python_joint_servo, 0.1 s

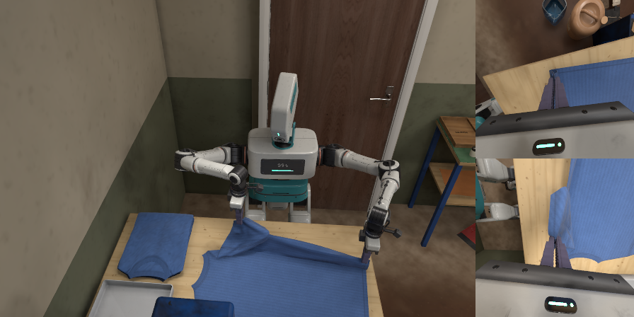R joints 122 42 -96 100 -64 101 -21, 422 -190 157, 1 0 -100, 99 -16 1, 5. L joints 114 44 -109 73 107 -93 -72, 545 325 78, 0 0 -100, 99 -15 0, 4. Torso joints 197. Base. Camera 1509 -110 1387, -77 -6 -63, -5 100 -3
right.servo_j([2.132, 0.731, -1.673, 1.751, -1.116, 1.761, -0.367])
right.gripper.move(0.005)
left.servo_j([1.992, 0.765, -1.901, 1.272, 1.864, -1.630, -1.257])
left.gripper.move(0.004)
torso.move(0.197)
base.move(0.000, 0.000, 0.000)

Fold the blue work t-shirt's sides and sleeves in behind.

right.servo_j([2.117, 0.732, -1.676, 1.740, -1.124, 1.758, -0.380])
right.gripper.move(0.007)
left.servo_j([1.988, 0.763, -1.900, 1.268, 1.864, -1.632, -1.258])
left.gripper.move(0.000)
